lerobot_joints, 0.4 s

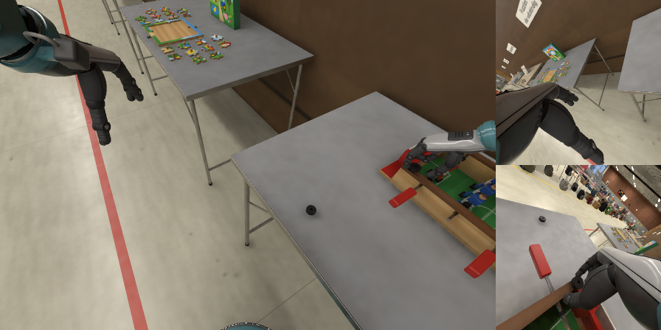R joints 78 59 -77 60 119 -65 -73, 555 -413 99, 0 0 -100, 47 88 0, 24, tips 16 21 125, 15 76 126, 6 43 74. L joints 86 59 -49 131 71 -103 61, 447 245 319, -3 0 -100, -100 0 3, 96, tips 15 12 123, 21 -106 124, 4 -106 125. Torso joints 266. Base. Camera 160 7 555, 63 5 -77, 8 -100 0
{"right_j1.pos": 77.8, "right_j2.pos": 59.4, "right_j3.pos": -77.0, "right_j4.pos": 60.4, "right_j5.pos": 119.2, "right_j6.pos": -64.8, "right_j7.pos": -72.7, "right_grip.pos": 25, "right_thumb_x.pos": 15.6, "right_thumb_y.pos": 20.9, "right_thumb_z.pos": 124.8, "right_index_x.pos": 15.2, "right_index_y.pos": 75.5, "right_index_z.pos": 125.9, "right_middle_x.pos": 6.4, "right_middle_y.pos": 43.3, "right_middle_z.pos": 74.2, "left_j1.pos": 86.2, "left_j2.pos": 58.6, "left_j3.pos": -48.7, "left_j4.pos": 131.0, "left_j5.pos": 70.6, "left_j6.pos": -102.9, "left_j7.pos": 61.4, "left_grip.pos": 100, "left_thumb_x.pos": 15.2, "left_thumb_y.pos": 12.0, "left_thumb_z.pos": 123.1, "left_index_x.pos": 21.2, "left_index_y.pos": -105.7, "left_index_z.pos": 124.2, "left_middle_x.pos": 4.1, "left_middle_y.pos": -106.2, "left_middle_z.pos": 125.3, "t1.pos": 266.2, "forward.pos": 0.0, "left.pos": 0.0, "turn_left.pos": 0.0}

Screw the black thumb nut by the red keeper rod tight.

{"right_j1.pos": 78.5, "right_j2.pos": 56.1, "right_j3.pos": -76.0, "right_j4.pos": 53.3, "right_j5.pos": 119.1, "right_j6.pos": -67.2, "right_j7.pos": -75.5, "right_grip.pos": 24, "right_thumb_x.pos": 16.2, "right_thumb_y.pos": 21.0, "right_thumb_z.pos": 124.7, "right_index_x.pos": 14.4, "right_index_y.pos": 73.3, "right_index_z.pos": 125.8, "right_middle_x.pos": 6.3, "right_middle_y.pos": 43.9, "right_middle_z.pos": 74.1, "left_j1.pos": 86.2, "left_j2.pos": 58.6, "left_j3.pos": -48.7, "left_j4.pos": 131.0, "left_j5.pos": 70.6, "left_j6.pos": -102.8, "left_j7.pos": 61.4, "left_grip.pos": 100, "left_thumb_x.pos": 15.2, "left_thumb_y.pos": 12.0, "left_thumb_z.pos": 123.1, "left_index_x.pos": 21.2, "left_index_y.pos": -105.7, "left_index_z.pos": 124.2, "left_middle_x.pos": 4.1, "left_middle_y.pos": -106.2, "left_middle_z.pos": 125.3, "t1.pos": 266.2, "forward.pos": -0.1, "left.pos": -0.2, "turn_left.pos": 0.0}
